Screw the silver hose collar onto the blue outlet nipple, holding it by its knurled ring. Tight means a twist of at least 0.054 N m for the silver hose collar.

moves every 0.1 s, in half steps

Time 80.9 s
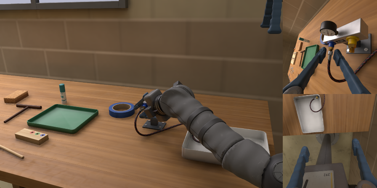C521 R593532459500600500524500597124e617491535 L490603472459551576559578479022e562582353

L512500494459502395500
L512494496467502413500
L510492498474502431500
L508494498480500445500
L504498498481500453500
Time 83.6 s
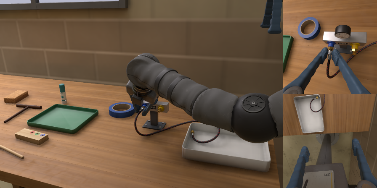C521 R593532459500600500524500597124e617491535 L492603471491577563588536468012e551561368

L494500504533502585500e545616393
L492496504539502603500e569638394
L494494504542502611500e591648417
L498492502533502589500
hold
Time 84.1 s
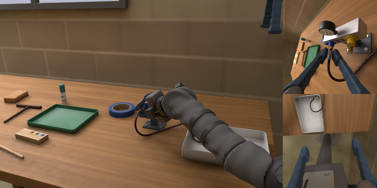C521 R593532459500600500524500597124e617491536 L490602471452540578547587484012e564586351

L504494500
hold
hold
hold
L500500500500500500500
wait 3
L500500500500500500510
hold
hold
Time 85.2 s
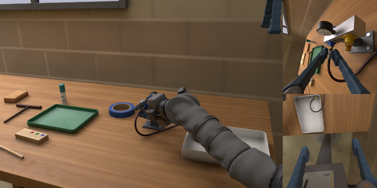C521 R593532459500600500524500597124e617491535 L490602471450536578542590485012e567589350

hold
hold
hold
hold
L502500500493502480500
L504502500480502443500
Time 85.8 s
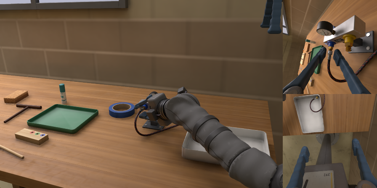C521 R593532459500600500524500597124e617491535 L490602471451538578543589485022e566588350

L504502498467500411500
L506502496459500391500
L512498494461502397500
L512492494469502417500
L510492496476502435500
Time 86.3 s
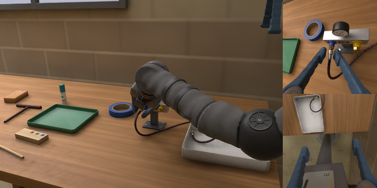C521 R593532459500600500524500597124e617491535 L491603471487574566585542469022e552564364

L506494498480500447500
L504498500481500453500
L504496500483500459500
L504498498
hold
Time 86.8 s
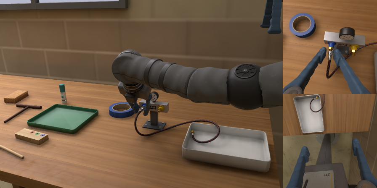C521 R593532459500600500524500597124e617491535 L492603471512581557593510466022e552548385

hold
hold
hold
L500500500
L500500500500500500478
hold
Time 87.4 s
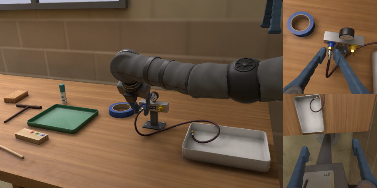C521 R593532459500600500524500597124e617491535 L492603471513582556594508466022e552547386

hold
hold
hold
hold
L498500500502500504500
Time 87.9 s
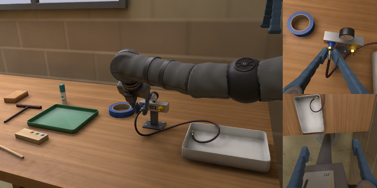C521 R593532459500600500524500597124e617491535 L492603471514582556594508466012e552547386

L498500500505500516500
L496500502511500530500
L496500502515500540500e495576394
L496500502517500543500
L496500502519502545500
